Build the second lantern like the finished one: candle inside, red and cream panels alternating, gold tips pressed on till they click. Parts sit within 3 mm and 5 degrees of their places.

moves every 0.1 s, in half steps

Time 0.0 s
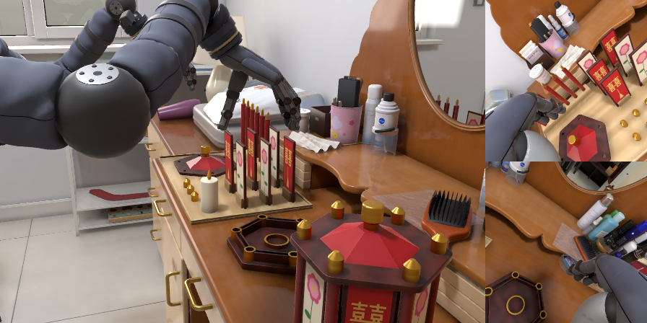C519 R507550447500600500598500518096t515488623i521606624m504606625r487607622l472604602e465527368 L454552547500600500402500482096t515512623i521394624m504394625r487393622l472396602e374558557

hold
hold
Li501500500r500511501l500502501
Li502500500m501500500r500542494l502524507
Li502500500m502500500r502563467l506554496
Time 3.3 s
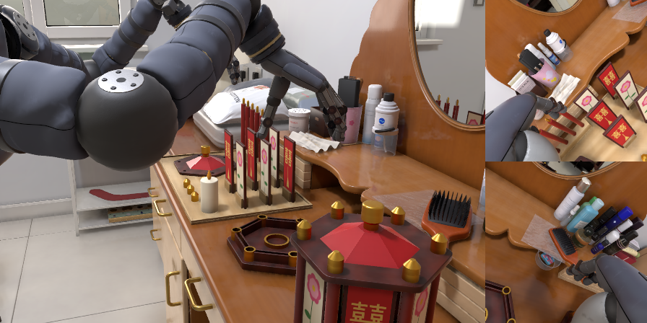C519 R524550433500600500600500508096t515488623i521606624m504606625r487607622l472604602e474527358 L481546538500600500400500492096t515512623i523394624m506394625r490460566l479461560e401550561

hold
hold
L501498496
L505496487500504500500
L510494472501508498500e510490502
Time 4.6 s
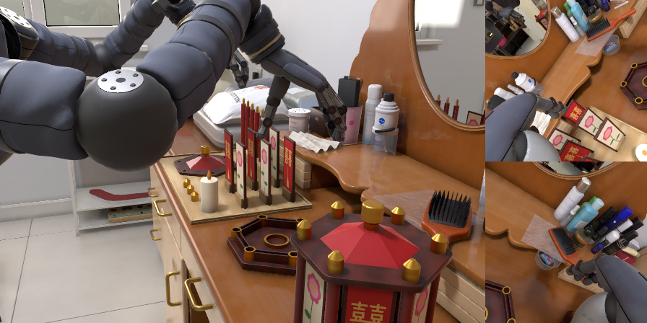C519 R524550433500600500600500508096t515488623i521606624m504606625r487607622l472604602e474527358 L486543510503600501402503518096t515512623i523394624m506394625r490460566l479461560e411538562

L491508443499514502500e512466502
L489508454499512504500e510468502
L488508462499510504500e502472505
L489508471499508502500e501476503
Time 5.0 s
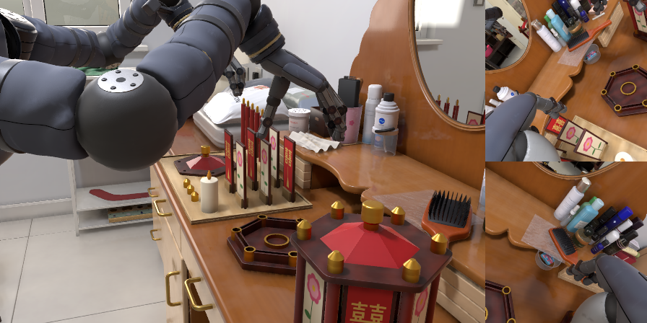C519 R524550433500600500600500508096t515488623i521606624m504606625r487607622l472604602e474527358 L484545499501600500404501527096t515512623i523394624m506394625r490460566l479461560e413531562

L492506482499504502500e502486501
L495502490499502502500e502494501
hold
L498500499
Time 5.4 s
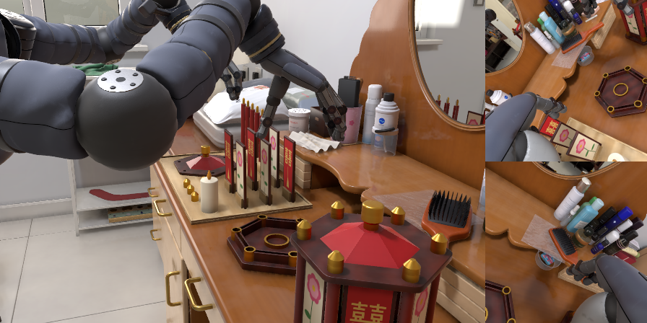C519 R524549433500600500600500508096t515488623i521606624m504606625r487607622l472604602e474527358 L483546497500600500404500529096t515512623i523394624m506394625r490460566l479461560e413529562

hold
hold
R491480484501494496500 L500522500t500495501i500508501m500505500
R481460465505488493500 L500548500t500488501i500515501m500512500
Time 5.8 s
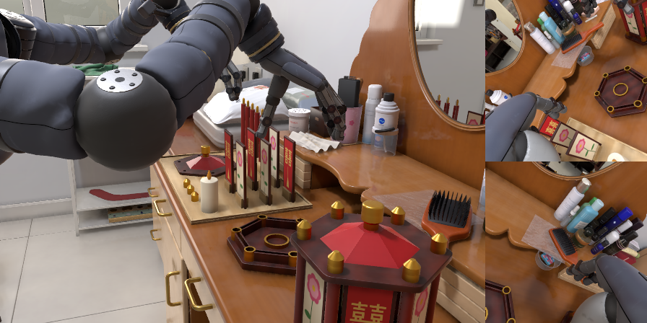C519 R523549433500600500600500508096t515488623i521606624m504606625r487607622l472604602e473527357 L482546497500600500404500529096t515512623i523395624m506394625r490460566l479461560e412529562

R463458438506482489500 L501572498t500488501i501514501m500512500
R450468416507476486500 L499588497t500487500i501510500m500512500
R442478402510472484500 L499598497t500495500i500504500m500505500
R441484398510470484500 L500598500t500494500i500503500m500505500
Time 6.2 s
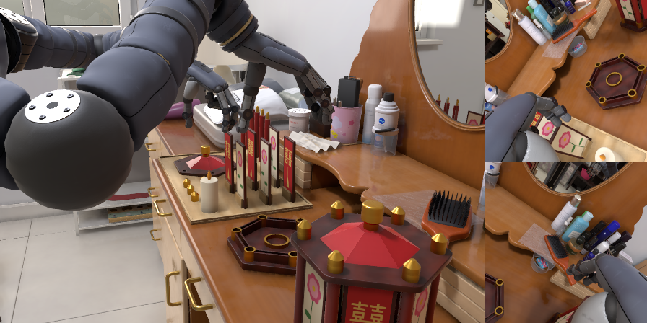C519 R514541416511599507596488525096t515488623i521606624m504606625r487607622l472604602e465529335 L483566496500600500404500529070t515496624i524412626m506410625r490460566l479461560e407534563

R441488400508470484500e407512368 L499592502t500494500
R443486400508470484500 L497584501t501476499i499511500m500511499r500500498l500500498
R443486400509470486500 L498562499t500493500i500503500m500504500r500500499l500500499
R441488400509470486500 L501538498t500506500i500498500m501499500r500500501l501500500
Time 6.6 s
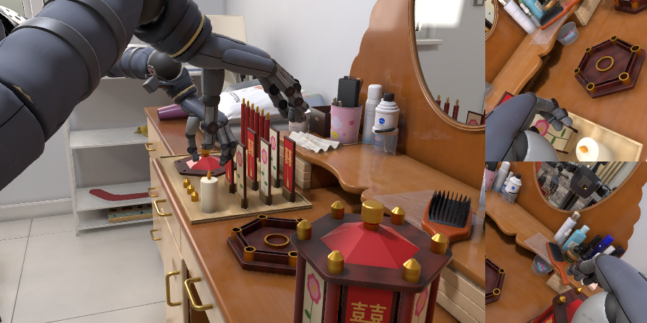C519 R502538395520597516586475544096t515488623i521606624m504606625r487607622l472604602e442531308 L482583497500600500404500529047t516480624i523419626m506418625r490460565l478461559e404538563

R441488398510472484500 L500516500r500500501
R443488400510472484500 Lm500498500l500500501
R445488410509472486500
R452486416507474488500
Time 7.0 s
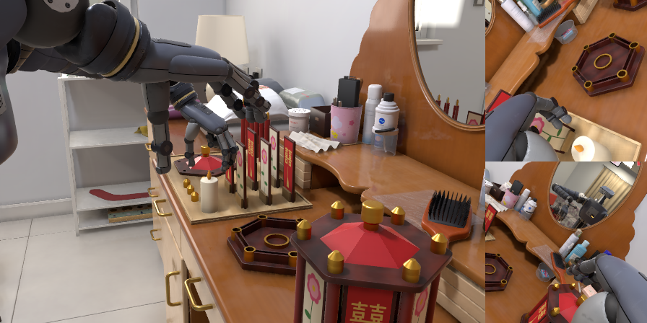C519 R489535375526593527571462559096t515488623i521606624m504606625r487607622l472604602e406519292 L482585496500600500404500529063t515493625i524414626m506414625r490460566l479461560e404539563

R457488418507478488500e370440493
R459490415509478486500e392478503
R461494420511480487500e414502507
R469506438507484492500e445510505 L501500498
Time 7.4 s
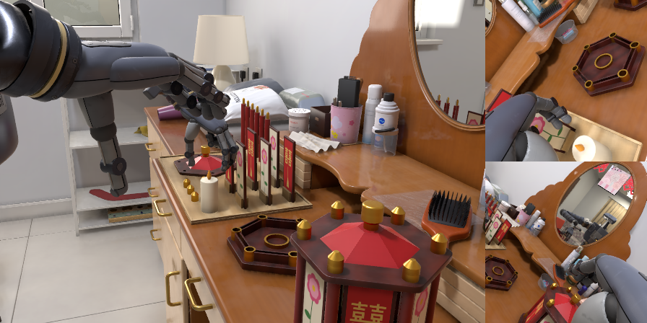C519 R481533360530588536558453566096t515488623i521606624m504606625r487607622l472604602e382512292 L482585497500600500404500529064t515493624i524414626m506414625r490460566l478461560e404539563

R480514461504490495500
R492510482
hold
hold
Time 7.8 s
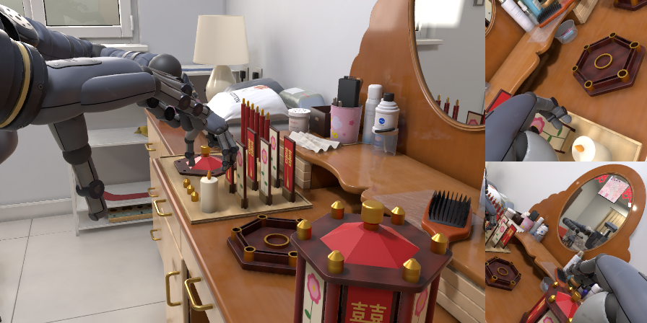C519 R477535353531586540553449568096t515488623i521606624m504606625r487607622l472604602e377513292 L483586497500600500404500529064t515493624i524414626m506414625r490460566l478461560e404539563

hold
L501516498t500495500i500504500m500505500
L501532498
L500544500t500495500m500505500
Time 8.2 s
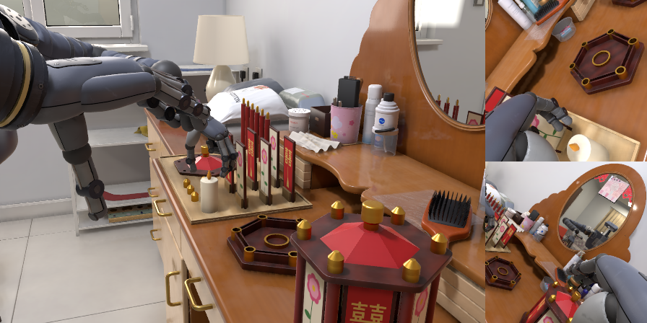C519 R477535353531586540553450568096t515488623i521606624m504606625r487607622l472604602e377513292 L483589496500600500404500529057t515489625i524417626m506417625r490460566l478461560e404540563

L502544501t500496500i500504500m500505500
L501540498t500496500i500504500m500505500
L500532500t500496500i500505500m500505500
L500520500t500496500i500505500m500505500
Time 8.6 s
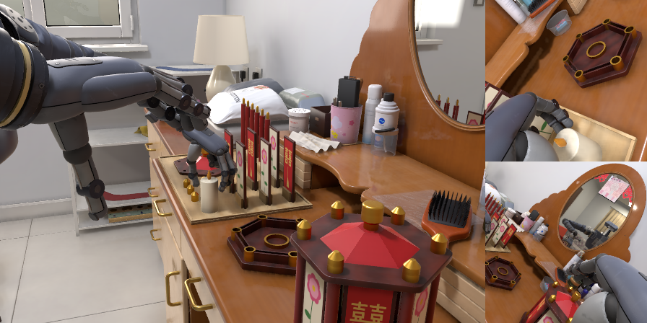C519 R477535353531586540553450568096t515488623i521606624m504606625r487607622l472604602e377513292 L483598496500600500404500529046t515484625i524423626m506424625r490460566l478461560e404543562

Lt500496500i500506500m500505500
Lt500496500i500506500m500505500
Lt499496500i500506500m500505500
Lt499496500i500506500m500505500
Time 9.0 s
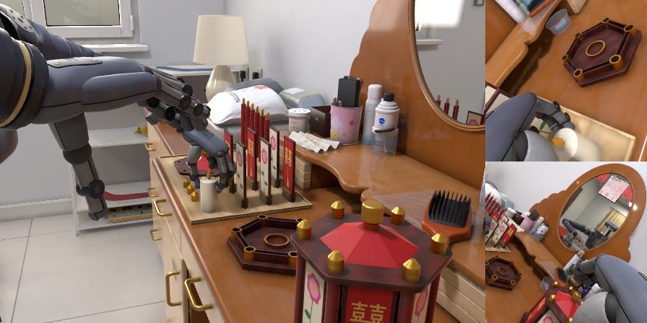C519 R477535353531586540553450568096t515488623i521606624m504606625r487607622l472604602e377513292 L483598496500600500404500529036t515481625i524429626m506430625r490460566l478461560e404544562

L500494500t499500500m501500500
L501472498t501491499i500504499m500503499r500500499l501500499
L507448492t502482496i499507497m500506497r500500497l501500497
L525432471t503476494i499510497m499510497e544492490
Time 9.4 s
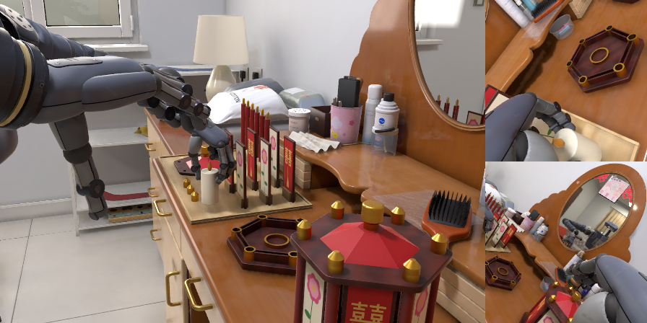C519 R477535353531586540553450568096t515488623i521606624m504606625r487607622l472604602e377513292 L484591495500600500404500529033t515479624i524431625m506431625r490460564l479461558e405542562

L543428445i498511497r500500497l501500497e576510472
L560444428i498513497m500511496r500500497l501500497e596526454
L568466418m500511496r500500497e603530440
R500500500 L572482413r500500497l500500498
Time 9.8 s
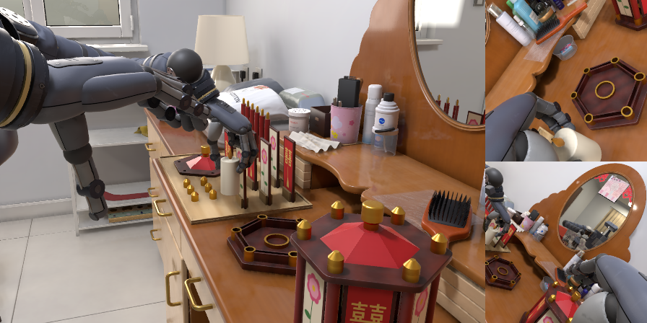C519 R477535353531586540553450568096t515488623i521606624m504606625r487607622l472604602e377513292 L497581479500600500404500529032t515478624i524431625m506431625r491460561l480461554e424546553

L572490413
L572498413r500499497l500499498
L571508415
L565528421
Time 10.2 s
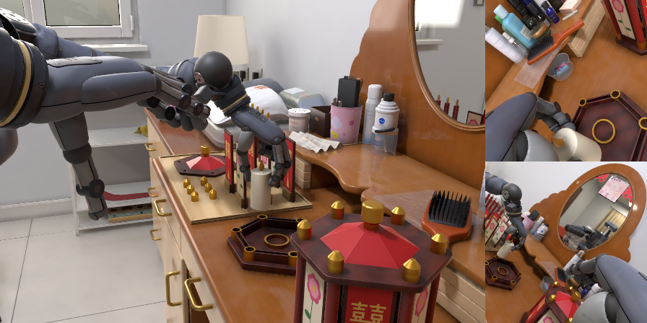C519 R477535353531586540553450568096t515488623i521606624m504606625r487607622l472604602e377513292 L512581461499600500404499529032t515478624i524431625m506431625r491460558l479460552e442550535

L554546434r499499499l500499499
L531550460
L512544485
L502528501r500499499l500499499
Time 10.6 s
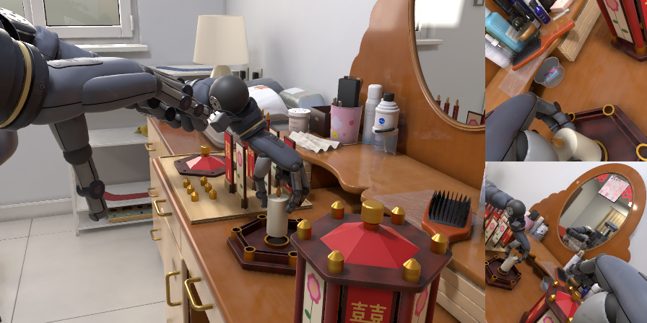C519 R477535353531586540553450568096t515488623i521606624m504606625r487607622l472604602e377513292 L518591453499600500404499529032t515478624i524431625m506431625r490459557l479459552e448555525

hold
hold
hold
hold
L498500499
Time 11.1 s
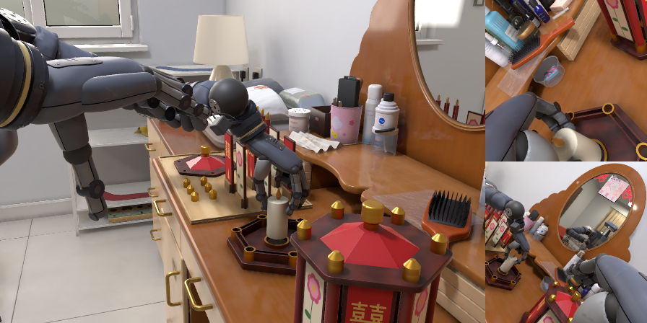C519 R477535353531586540553450568096t515488623i521606624m504606625r487607622l472604602e377513292 L518591454500600500404500529032t515478624i524431625m506431625r490458556l478458551e447555525

L498502499
L498506499
L498510499
L500512500e499498502
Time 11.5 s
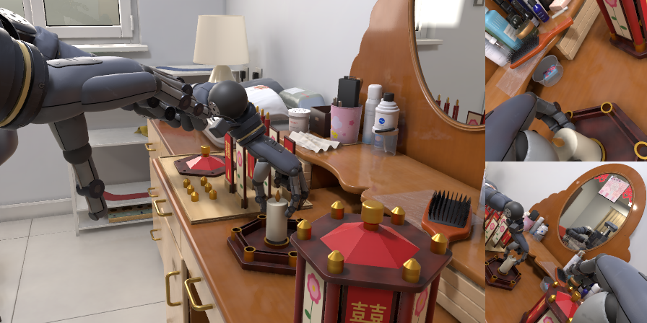C519 R477535353531586540553450568096t515488623i521606624m504606625r487607622l472604602e377513292 L518593453500600500404500529032t515478624i524431625m506431625r490458556l478458551e447556525

L500510500
L499510502
L499512502
L500508500
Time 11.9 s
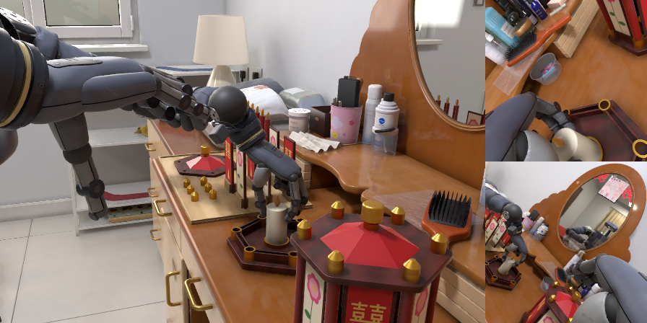C519 R477535353531586540553450568096t515488623i521606624m504606625r487607622l472604602e377513292 L518595454500600500404500529032t515478624i524431625m506431625r490458556l478458551e446556525

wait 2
Li498512497m500510497r500499500
Lt501490498i499506499m500505499
L500498500t500501500i500499500m500499500r500501500
L500496500t500502500i500499500m500499500r500501500
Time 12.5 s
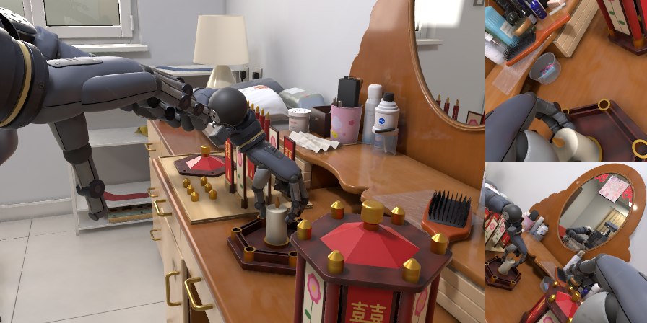C519 R477535353531586540553450568096t515488623i521606624m504606625r487607622l472604602e377513292 L518596453500600500404500529035t515480624i524430626m506430625r490458556l478458551e446556525

L500490500t500502500i500497500m500497500
L500472500t500503500i500496500m500496500
L499452504t500507500i500491500m500491500r500501502l500501502
L499436515i500491500m500491500r500501503l500501503
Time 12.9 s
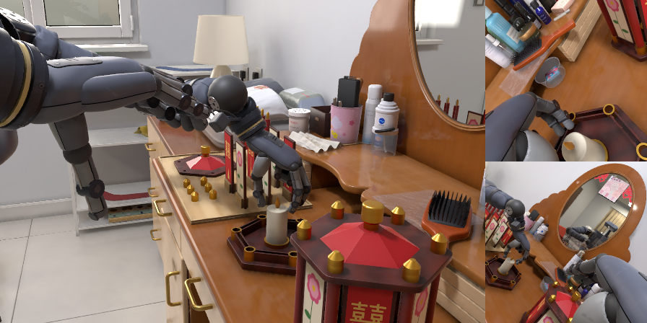C519 R477535353531586540553450568096t515488623i521606624m504606625r487607622l472604602e377513292 L518590454500600500404500529044t515484624i524425626m506425625r490459557l478458551e447554525

L499430532500498500500r500501507l501503504
L501442562500496500500l501502505
L501456592500494500500l500500503
L499470608500494500500r500500502l500500503e459474566
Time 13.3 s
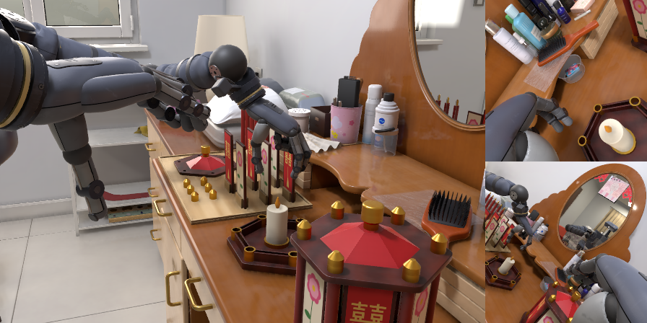C519 R477535353531586540553450568096t515488623i521606624m504606625r487607622l472604602e377513292 L518577469500600500403500525054t515488624i524419626m506419625r490460564l479461557e445549533

L499476613500492500500r500500502e453474566
L500478611500492500500l500500502
L501478609500494500500
L500478611500494500500r500500501
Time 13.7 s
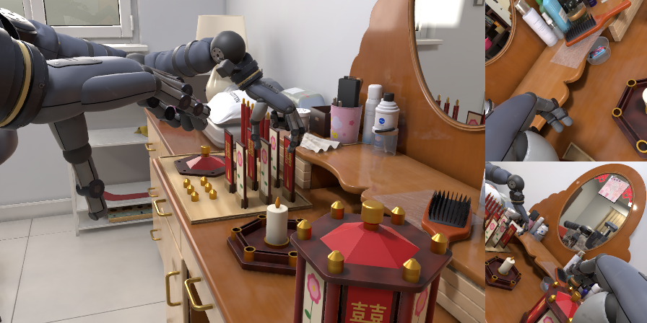C519 R477535353531586540553450568096t515488623i521606624m504606625r487607622l472604602e377513292 L518572493501600500402501521055t515488624i524419626m506419625r490460565l478461559e435544546

L500480611500492500500
L500480611500492500500
L500478611500492500500
L500478611499492502500
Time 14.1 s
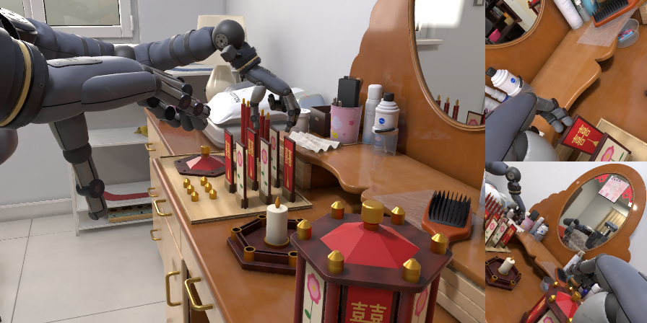C519 R477535353531586540553450568096t515488623i521606624m504606625r487607622l472604602e377513292 L518567517501600500401501515055t515488624i524419626m506419625r490460566l478461559e425540554

L500478611500494500500
L500478611500494500500e471476521
L498480610502492501500e477476517
L499486608502492501500
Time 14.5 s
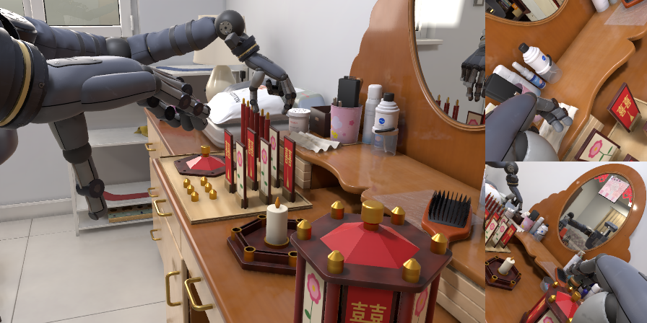C519 R477535353531586540553450568096t515488623i521606624m504606625r487607622l472604602e377513292 L518563541500600500400500510055t515488624i524419626m506419625r490460566l478461559e419535559

L500496600500494500500
L499514572500496500500
L500526540
L501520515
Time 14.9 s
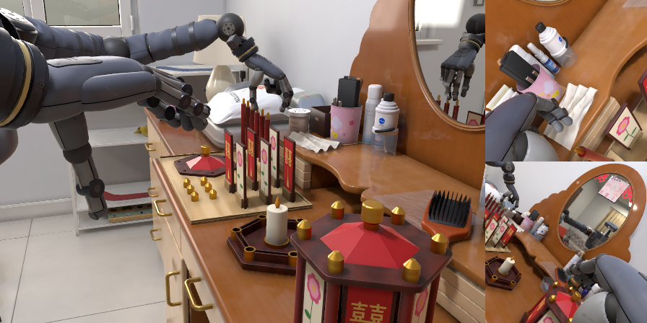C519 R477535353531586540553450568096t515488623i521606624m504606625r487607622l472604602e377513292 L518566554500600500400500507055t515488624i524419626m506419625r490460566l478461559e417535560

L501506504500498500500
hold
hold
L497520497t500496500i500504500m500504500
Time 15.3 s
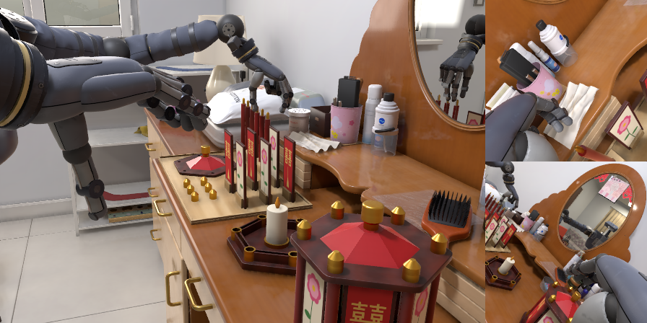C519 R477535353531586540553450568096t515488623i521606624m504606625r487607622l472604602e377513292 L518566554500600500400500506054t515488624i524419626m506419625r490460566l478461559e417535560

L493542495t500495500i500505500m500505500
L495550496t500495500i500505500m500505500
L498544499t500496500i500506500m500505500
L500526500t500496500i500506500m500505500
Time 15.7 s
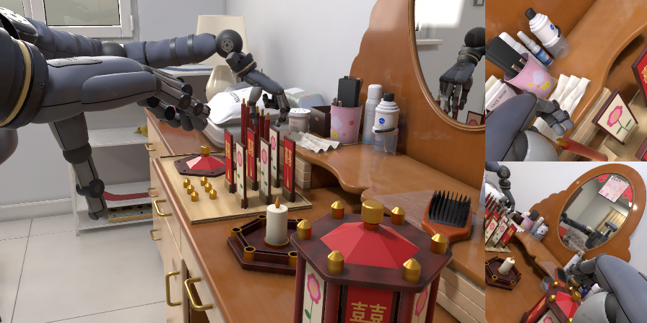C519 R477535353531586540553450568096t515488623i521606624m504606625r487607622l472604602e377513292 L517576554500600500400500506042t515482624i524426626m506426625r490460566l478461559e415538560

Lt500496500i500506500m500505500
L501500498t500496500i500506500m501505500
Lt500496500i500507500m501505500
Lt499496500i500507500m500505500
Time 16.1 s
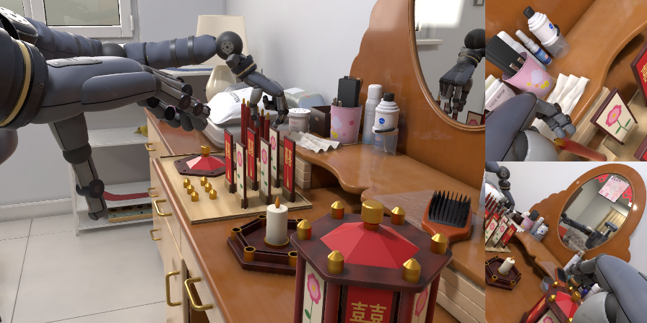C519 R477535353531586540553450568096t515488623i521606624m504606625r487607622l472604602e377513292 L518577554500600500400500506030t516478625i524434626m507432625r490460566l478461559e415538560

Lt499495500i500507500m500505500
Lt500495500i500507500m500505500
Lt500495500i500507500m500505500
Lt500495500i500507500m500505500
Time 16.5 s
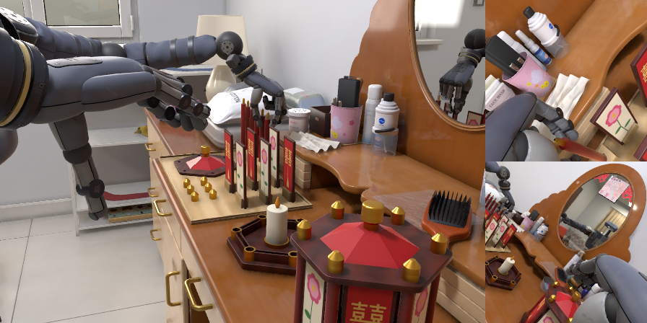C519 R477535353531586540553450568096t515488623i521606624m504606625r487607622l472604602e377513292 L518577553500600500400500506016t515472625i524443626m506438625r490460566l478461559e415538560

Lt500495500i500507500m500505500
Lt500495500i500506499m500505500
Lt500494500m500505500
Lt500498499i499503499m500501499
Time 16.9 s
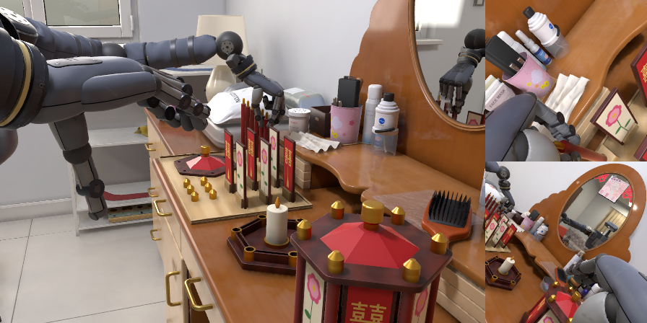C519 R477535353531586540553450568096t515488623i521606624m504606625r487607622l472604602e377513292 L518577553500600500400500506007t515468625i524449626m507443626r490460566l478461559e415538560

L498496499t501494498i499503499m500502498r500500499
L500478500t501490496i498505498m499505497r500500497l501500498
L499456502t501487496i498506498m499506497
L500436500r500500497l501500497
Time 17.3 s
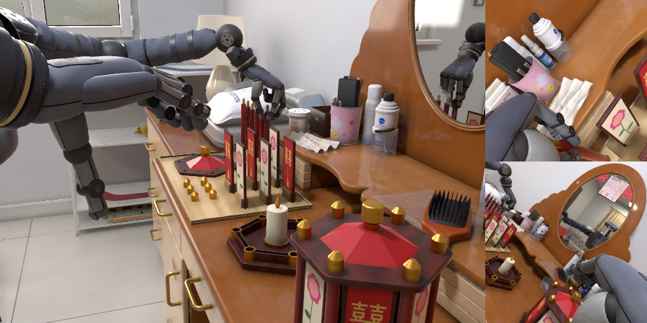C519 R477535353531586540553450568096t515488623i521606624m504606625r487607622l472604602e377513292 L517570554500600500400500506005t515466624i523450625m506442625r490460563l479461557e415537560

L498420499t501490497r500500497
L500404500m500507497l500500498
L501394498r500500497l500500498e520462497
L502390488
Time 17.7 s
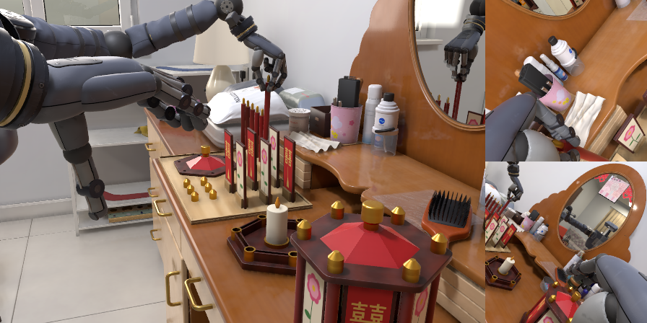C519 R477535353531586540553450568096t515488623i521606624m504606625r487607622l472604602e377513292 L518550553500600500400500506004t515466624i523451625m506442625r491460560l479460555e419531560

L503396474503500499500r500500497l500499498
L509418446
L514444416500500500500r499499498l500499498
L518472398
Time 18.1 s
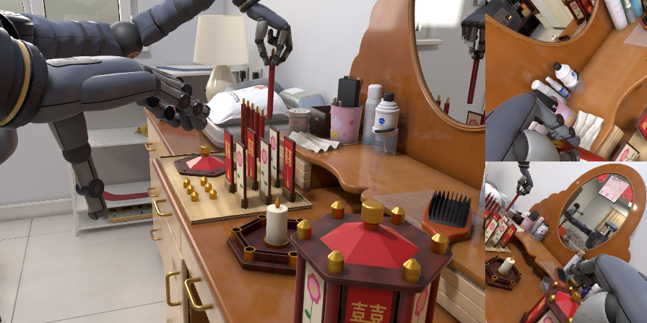C519 R477535353531586540553450568096t515488623i521606624m504606625r487607622l472604602e377513292 L520534540501600500400501507004t515466624i523451625m506442625r490460557l479459552e426525556

L518492392
L519506390t500490497i499503498r500499499l500499499
L518516392e538504471
L518522392
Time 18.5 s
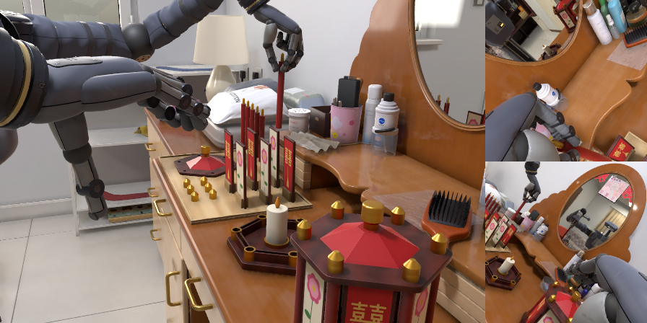C519 R477535353531586540553450568096t515488623i521606624m504606625r487607622l472604602e377513292 L524536516500600500400500506004t515466624i523451625m506442625r490459556l478458551e435526550

L516524391501500498500i499503499r500498499
L516526391
L517530394
L516536397
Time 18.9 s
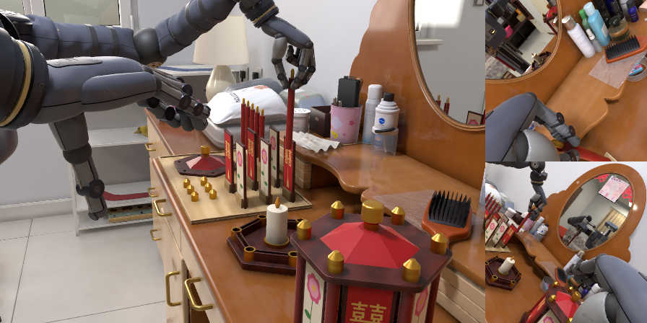C519 R477535353531586540553450568096t515488623i521606624m504606625r487607622l472604602e377513292 L527542493501600501400501506005t515466624i523450625m506442625r490457556l478458551e444528541

L515544399
L515554406e534516453
L514564414
L512576432499500497500
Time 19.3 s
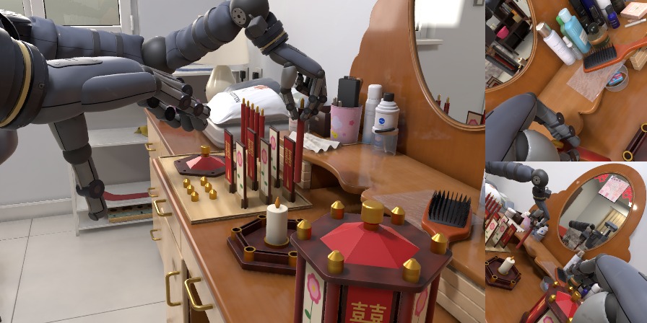C519 R477535353531586540553450568096t515488623i521606624m504606625r487607622l472604602e377513292 L530554473501600501400501506005t515466624i523450625m506442625r490457556l478458551e452532531

L507584451
L503572475
L501550492
L501524498
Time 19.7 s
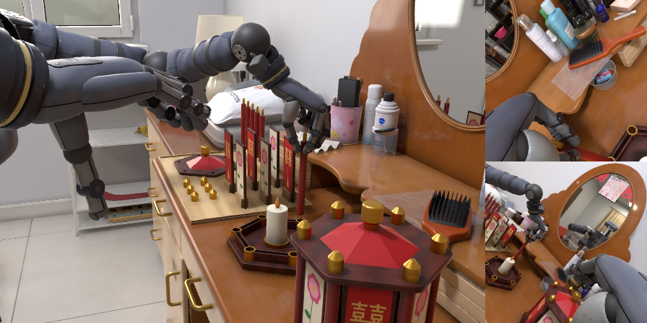C519 R477535353531586540553450568096t515488623i521606624m504606625r487607622l472604602e377513292 L531567468502600500400502506005t515466624i523450625m506442625r490457556l478458551e452540527

hold
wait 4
L499498502
hold
hold
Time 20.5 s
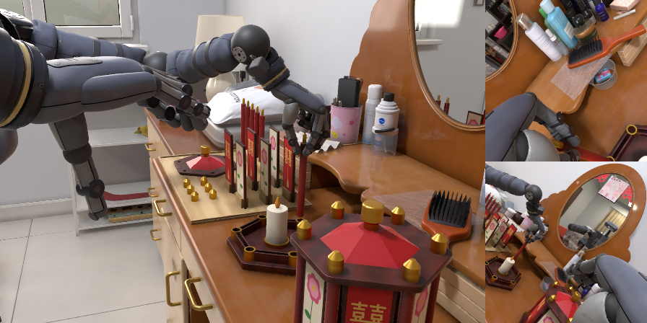C519 R477535353531586540553450568096t515488623i521606624m504606625r487607622l472604602e377513292 L531568468502600500400502506005t515466624i523450625m506442625r490457556l478458551e452541527

hold
L502502501
L503506499t500490497i500502499m500508496
L503512499
L501514498
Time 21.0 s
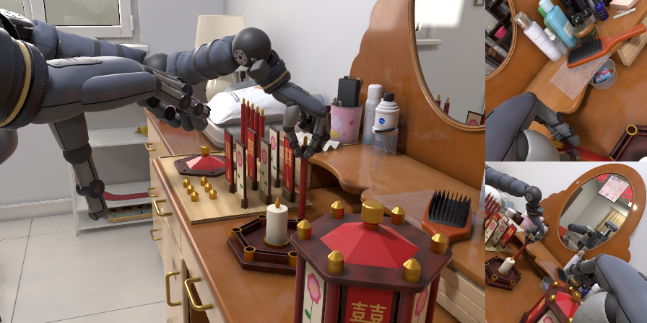C519 R477535353531586540553450568096t515488623i521606624m504606625r487607622l472604602e377513292 L532569468502600500400502506004t515466624i524451625m506442625r490457556l478458551e452541527

L500514500
L498512499
L499510502
hold
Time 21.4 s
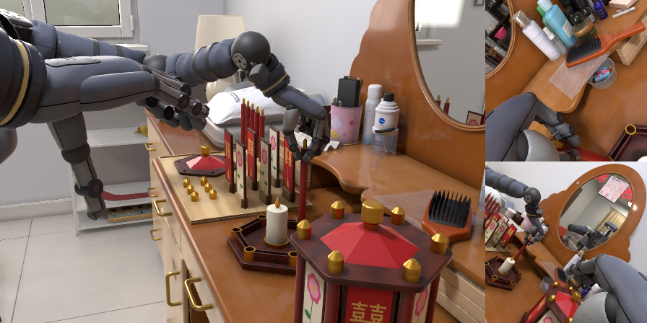C519 R477535353531586540553450568096t515488623i521606624m504606625r487607622l472604602e377513292 L532571468503600500400503506004t515466624i524451625m506443625r490457556l478458551e452542527

L499508502
hold
L500506500
L500496500
L500486500
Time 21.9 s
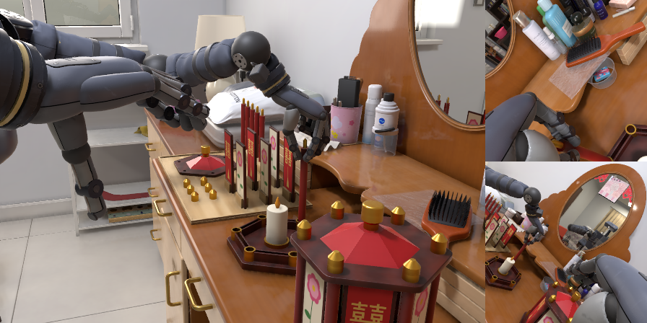C519 R477535353531586540553450568096t515488623i521606624m504606625r487607622l472604602e377513292 L532570468502600500400502506004t515466624i524451625m506443625r490457556l478458551e452542527

L500484500
hold
Li500501500
hold
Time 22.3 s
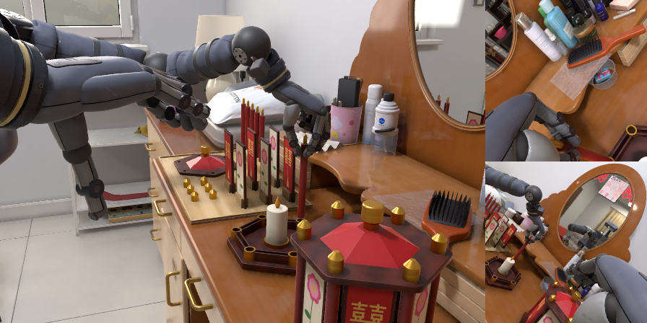C519 R477535353531586540553450568096t515488623i521606624m504606625r487607622l472604602e377513292 L531568468502600500400502506004t515466624i524451625m506442625r490457556l478458551e452541527

Lt499491498m499507497
L501502503t499493498i499501500
L501504504
L501508504m500506497
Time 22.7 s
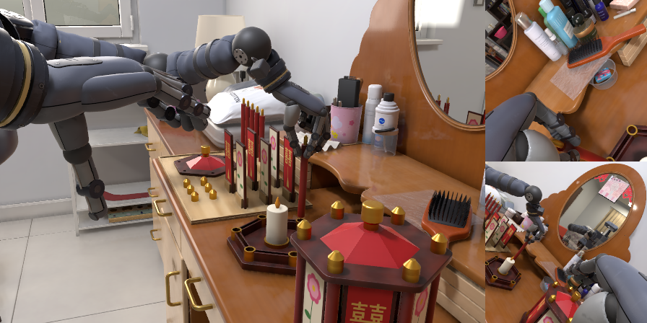C519 R477535353531586540553450568096t515488623i521606624m504606625r487607622l472604602e377513292 L532569469502600500400502506005t515466624i524450625m506443625r490457556l478458551e452541527

L499512502
L500514500
L500514500
hold
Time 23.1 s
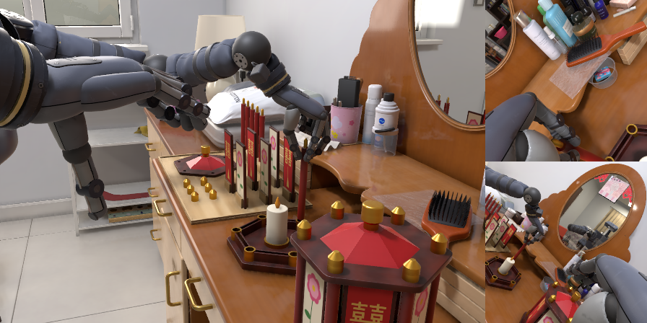C519 R477535353531586540553450568096t515488623i521606624m504606625r487607622l472604602e377513292 L532571469502600500400502506005t515466624i524451625m506443624r490457556l478458551e452542527

Lt500491498m500507498
Lt500489497
Li500502499m500507497
hold
L500496500
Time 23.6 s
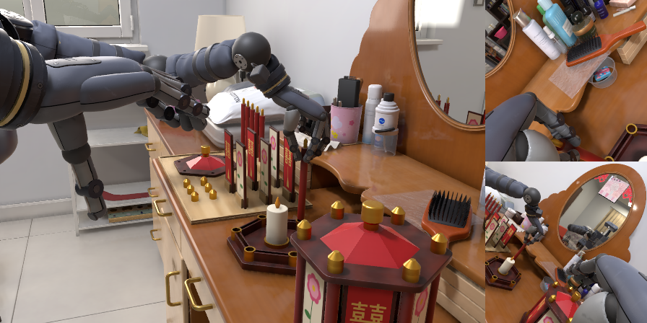C519 R477535353531586540553450568096t515488623i521606624m504606625r487607622l472604602e377513292 L532571469502600500400502506004t515466624i524451625m507442625r490457556l478458551e452542527

L500486500m499508497
L500484500t500491497i499500500m499507497
Lt499493498
hold
